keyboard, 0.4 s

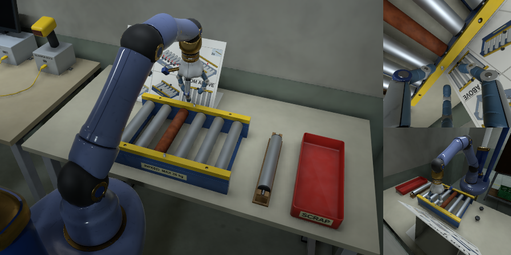R 13 698 1014, 3 100 9, 22 -9 97, 52, tips 0 -34 146, 30 17 147, -29 17 146. Base. Camera 841, 1 65 76, 100 -2 0

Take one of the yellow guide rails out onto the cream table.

> d11 f19 w1 k4 e5 j2 x1
